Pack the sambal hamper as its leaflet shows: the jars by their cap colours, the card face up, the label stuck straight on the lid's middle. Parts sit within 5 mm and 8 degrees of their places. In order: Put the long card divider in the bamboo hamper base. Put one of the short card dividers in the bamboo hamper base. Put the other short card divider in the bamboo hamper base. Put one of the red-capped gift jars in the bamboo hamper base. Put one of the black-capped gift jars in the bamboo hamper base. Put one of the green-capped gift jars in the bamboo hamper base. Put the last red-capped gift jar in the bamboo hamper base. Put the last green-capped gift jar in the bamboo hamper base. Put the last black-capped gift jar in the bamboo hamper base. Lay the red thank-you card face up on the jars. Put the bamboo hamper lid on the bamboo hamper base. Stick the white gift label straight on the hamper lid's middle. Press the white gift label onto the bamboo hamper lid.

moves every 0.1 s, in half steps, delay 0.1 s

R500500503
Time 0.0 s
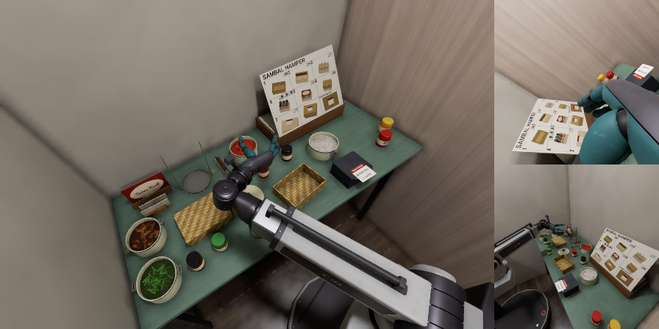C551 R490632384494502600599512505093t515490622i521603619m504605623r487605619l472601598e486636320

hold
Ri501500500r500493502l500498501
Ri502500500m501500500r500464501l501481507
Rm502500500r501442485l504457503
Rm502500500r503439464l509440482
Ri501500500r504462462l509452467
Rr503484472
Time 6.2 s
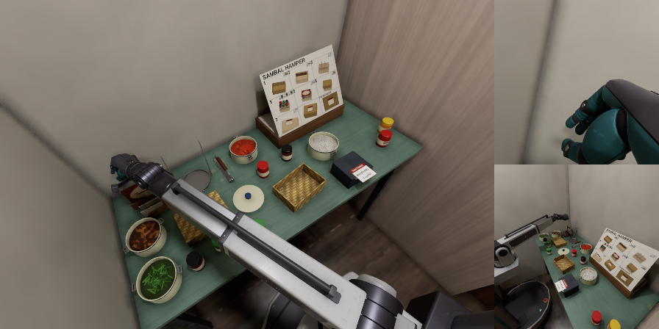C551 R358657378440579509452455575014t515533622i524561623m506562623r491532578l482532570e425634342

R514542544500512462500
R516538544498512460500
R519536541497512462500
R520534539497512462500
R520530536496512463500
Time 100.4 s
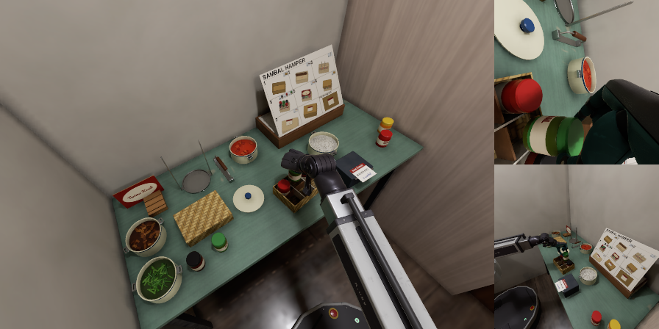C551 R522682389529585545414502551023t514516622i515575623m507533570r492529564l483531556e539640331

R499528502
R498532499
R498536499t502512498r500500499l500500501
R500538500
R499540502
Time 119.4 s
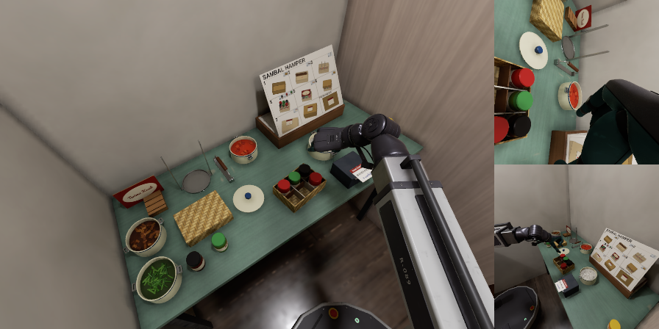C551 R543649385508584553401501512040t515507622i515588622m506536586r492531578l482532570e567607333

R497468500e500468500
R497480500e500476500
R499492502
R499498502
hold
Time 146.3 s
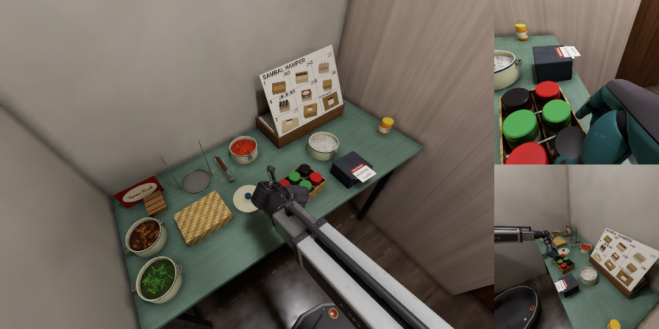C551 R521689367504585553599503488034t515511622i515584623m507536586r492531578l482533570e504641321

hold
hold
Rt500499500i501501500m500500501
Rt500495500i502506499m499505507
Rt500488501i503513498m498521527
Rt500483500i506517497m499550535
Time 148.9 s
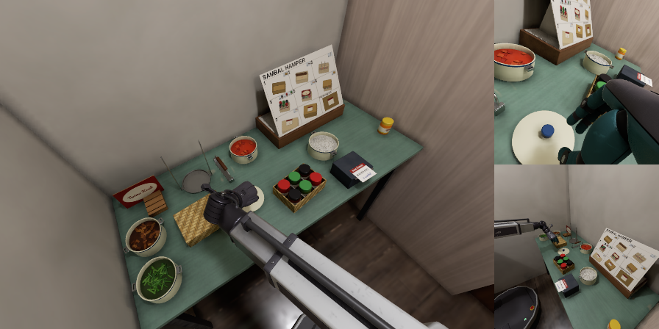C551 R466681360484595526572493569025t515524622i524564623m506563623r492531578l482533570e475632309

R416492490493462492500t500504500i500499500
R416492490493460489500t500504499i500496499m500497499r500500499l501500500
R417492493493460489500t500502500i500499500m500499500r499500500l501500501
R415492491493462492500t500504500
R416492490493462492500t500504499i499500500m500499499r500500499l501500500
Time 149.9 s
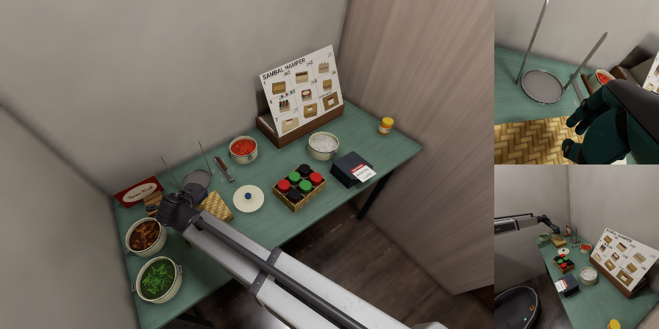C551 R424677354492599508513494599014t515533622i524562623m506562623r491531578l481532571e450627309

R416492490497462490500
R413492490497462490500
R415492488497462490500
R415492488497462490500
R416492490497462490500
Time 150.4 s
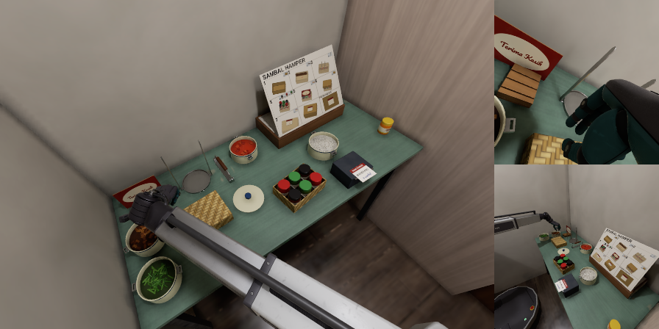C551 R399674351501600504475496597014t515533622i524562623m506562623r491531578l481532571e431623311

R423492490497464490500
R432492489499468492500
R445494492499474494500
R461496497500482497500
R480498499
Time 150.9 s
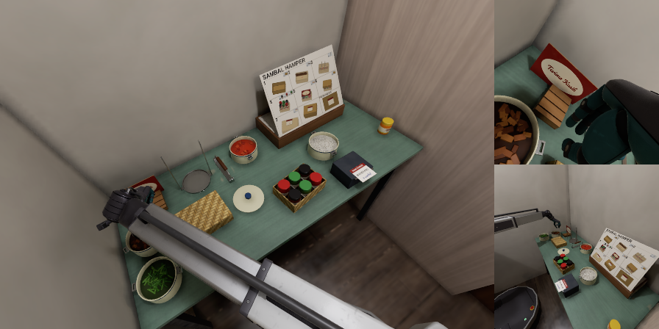C551 R384673349507600504452500588014t515533622i524562623m506562623r491531578l481532571e420621312

R494500501500496500500
R502500501
hold
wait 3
R503498502
hold
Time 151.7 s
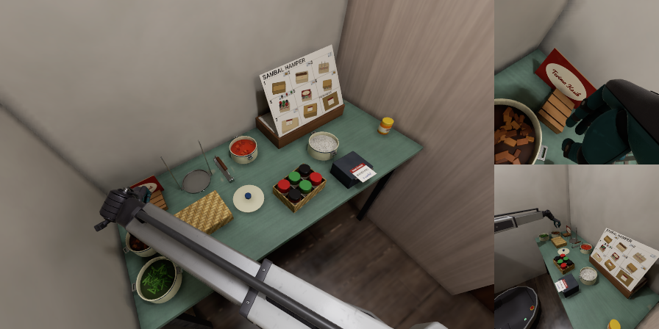C551 R382673349508600504449500586014t515533622i524562623m506562623r491531578l481532571e418621313

hold
hold
B503500500
B512499500
B525498500
B537496500
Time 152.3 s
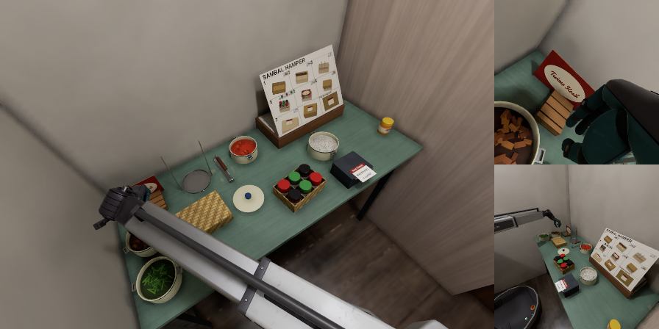C551 R380672352507600505449500586014t515533622i524562623m506562623r491531578l481532571e415621317

B547495499
B554495499
B556495500
B555495500
B550495499
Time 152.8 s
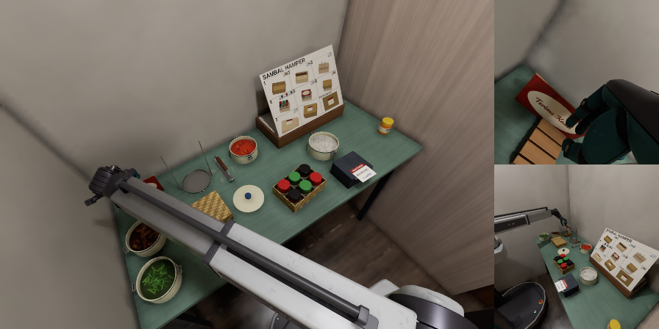C551 R362673373508600504449500586014t515533622i524562623m506562623r491531578l481532571e398621337

B543496499
B531497500
B518498500
hold
hold
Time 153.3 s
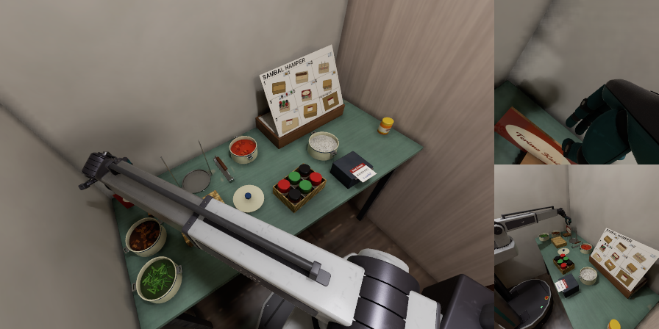C551 R353673385508600504449500586014t515533622i524562623m506562623r491531578l481532571e389621348

hold
hold
R500518503
R500536500
R500540500
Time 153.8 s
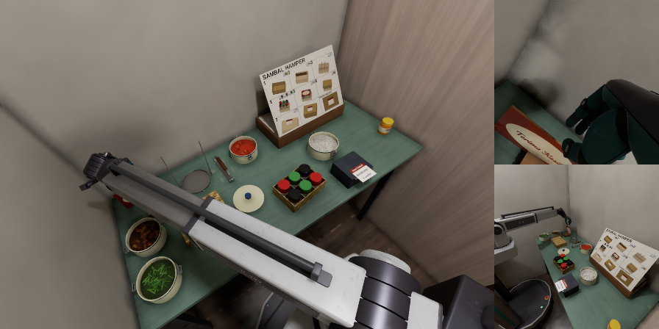C551 R353676384508600504449500586014t515533622i524562623m506562623r491531578l481532571e389624348

R500532500
R502528501
R502524501
R503522502
R503520502
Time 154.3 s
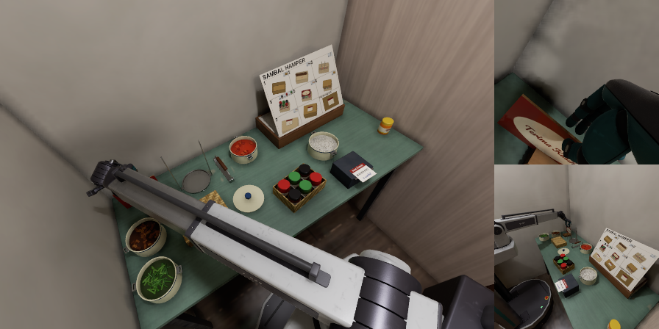C551 R353684384508600504449500586014t515533622i524562623m506562623r491531578l481532571e389631348

R502514501
R502504501
hold
Rt500502500i500501500m500498500
Rt500505500i500498500m500495500
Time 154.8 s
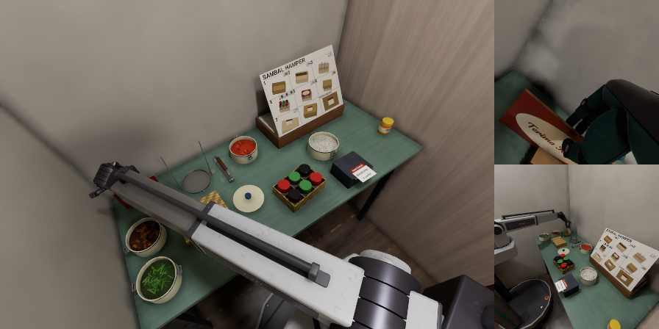C551 R354685384508600504449500586013t515534622i524562623m506561623r491531578l481532571e389632348

hold
Rt500504500m500495500
Rt500504500i500497499m500495500
Rt500504500i500495499m500495500
Rt500502500i500497500m500498500
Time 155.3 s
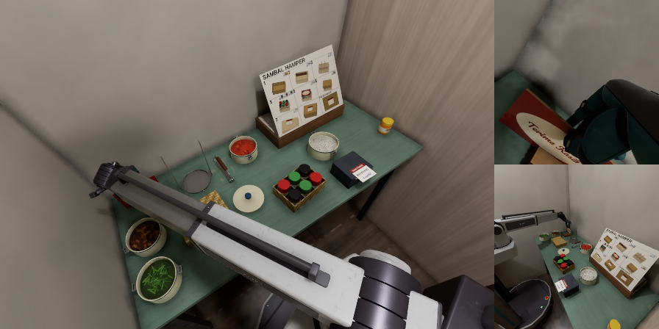C551 R354685384508600504449500586003t515539622i524559622m506555623r491531578l481532571e389632348

Rt500499499i500501500m500500499
Rt500499499i500499500
Ri500496499
Ri500495499
Rt500504499i499499499m500498499l501500500
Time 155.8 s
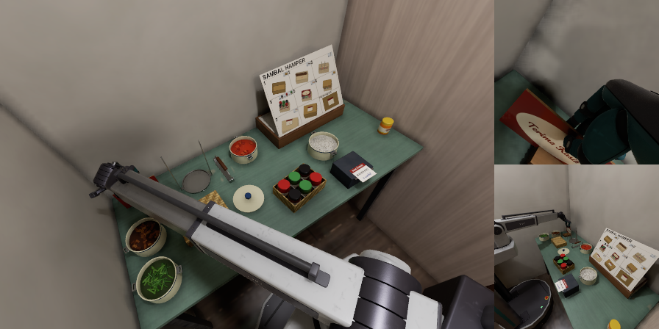C551 R354685384508600504449500586002t515538622i524555621m506555623r491531578l481532571e389632348

Rt501510497i498498499m500495498r500499497l501500497
Rt502515494i498495498m500493497r500499496l502499496
Ri499493498m499493497r500499496
Rm499493497r500499496l502500496
Rt501512495r500499496l502500496
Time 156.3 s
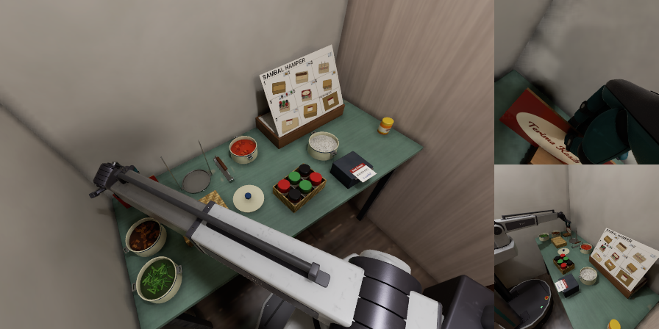C551 R354685384508600504449500586000t515540621i524554621m506554622r491530574l483531566e389632348

Rr500499496l501500496
Rr500499496l501499496
Rr500499496l500499496
Rr500499496l501500496
R500498503i498495499r500499496
R500488503r500500496
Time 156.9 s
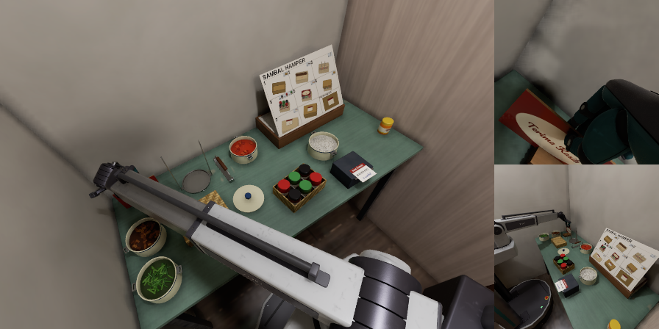C551 R354685384508600504449500586000t515540621i524553621m506553622r492529569l483530559e389632348

R502476501
R502468501
R502466501r500500497
R500462503
R502462501498500499500
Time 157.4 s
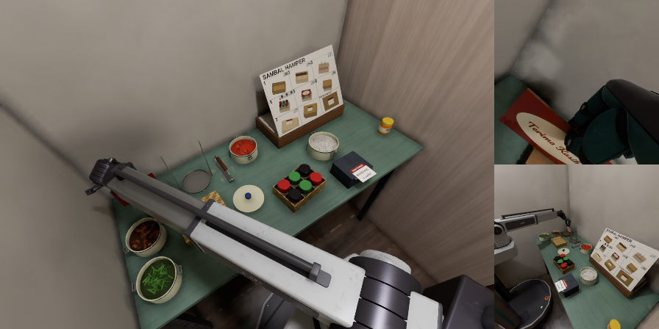C551 R354679384507600504449500586000t515540621i523553621m506553622r492528566l484531557e390625348

R502476501
hold
R500498503
hold
hold
hold
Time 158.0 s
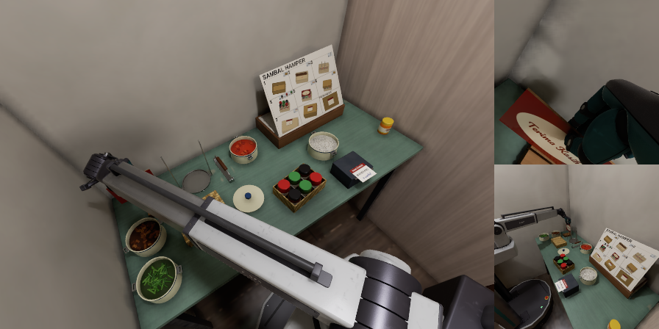C551 R354674384508600504449501586000t515540621i523553621m506553622r492528565l484531557e389622348

R508476503501492496500
R512450507500484490500
R520426511501478483500
R523416510501474480500
R527410511502470478500
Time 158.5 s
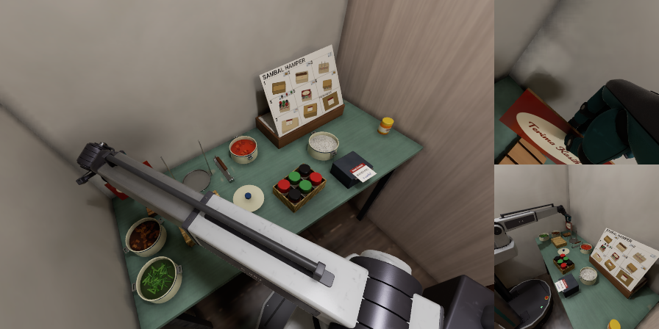C551 R357661385518598506438506578000t515540621i523553621m506553622r492528565l484531557e391610351

R527408511502470478500
R528408512501470476500
R531412512500470474500
R538416510500472474500
R545424508500474474500t500512495m500493496
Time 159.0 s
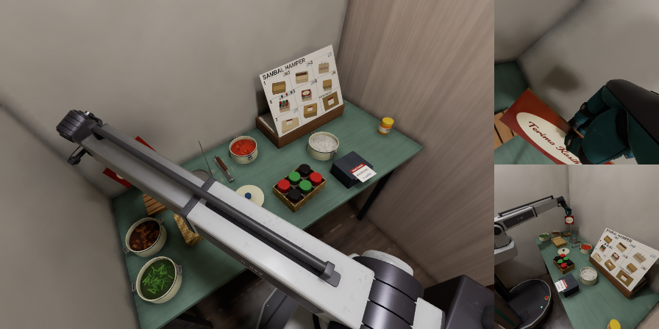C551 R365640388534593514423519561000t515540621i523553621m506553622r492528565l484531557e393592354

R553434507500474472500
R563448507496474469500
R579470504494476469500
R593490505494478469500
R600512506495478471500
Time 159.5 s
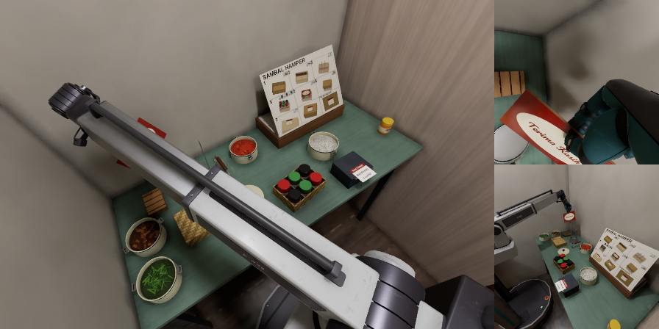C551 R385626389553582522419543539000t515540621i523553621m507553622r492528565l484531557e402577357

R603526505494480472500
R605536506496480473500
R605544506497480475500i500496499m498492497
R602550507499480476500
R600552506499480476500
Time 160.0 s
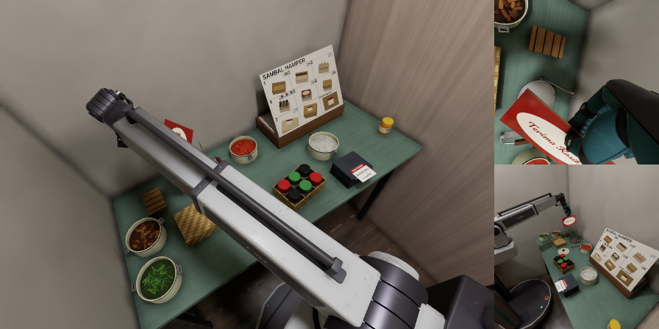C551 R412635390565569531424561523000t515540621i524553621m506553623r492528565l484531557e420586356

R596554505499480479500
R595556506501480480500
R595558506501480480500
R597558506501480480500
R596558505501480480500
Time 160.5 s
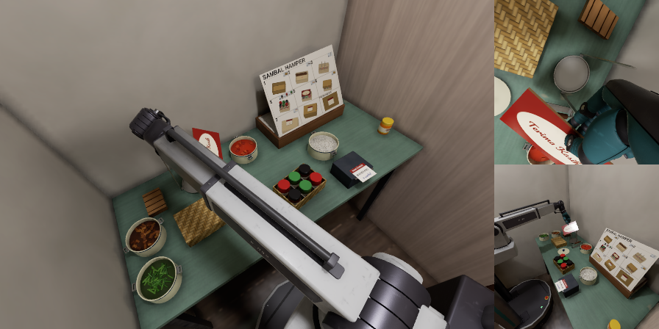C551 R437649391570556544434574509000t515540621i524553621m505553623r492528565l484531557e438601353

R594556503499480479500
R594558503497480478500
R596558505497482475500
R596556505496482473500
R594554503494482472500
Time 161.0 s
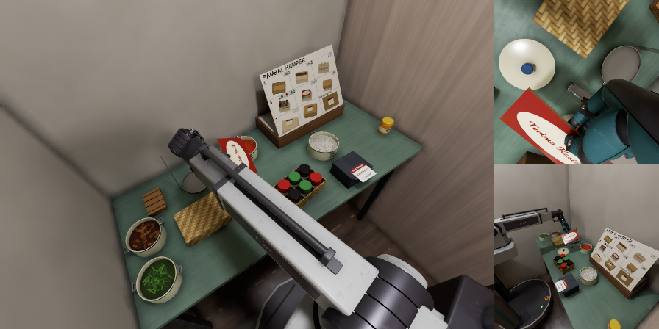C551 R460662392571544555448586498000t515540621i524553621m505553623r492528565l484531557e453614350

R596554505492482471500
R596554505492482471500
R586550504493484474500
R577544502495486478500
R562536503495488483500
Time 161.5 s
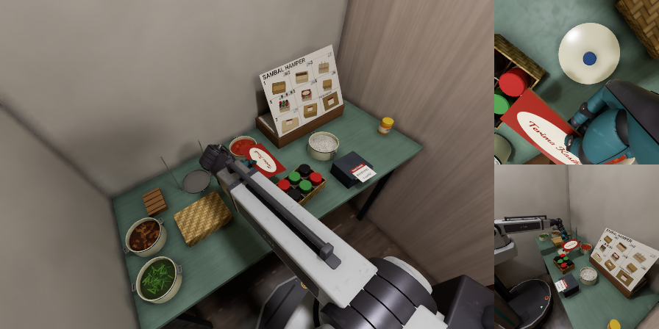C551 R484675392571531564472595486000t515540621i524553621m505553623r492528565l484531557e468628348

R544526502496492486500
R523514503
R506506502500498497500
hold
hold
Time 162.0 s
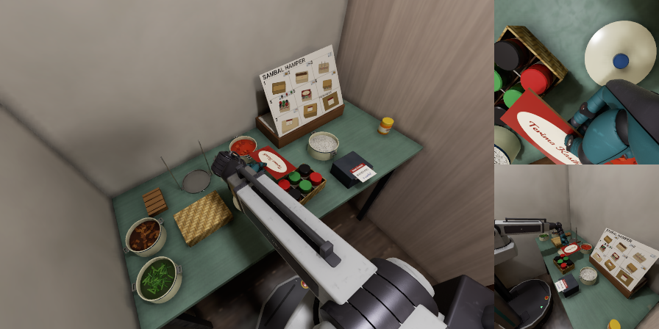C551 R492680393569526567480596483000t515540621i524553621m505553623r492528565l484531557e475635347

hold
hold
R499500502
R496500502
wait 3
B496500500
B484500500
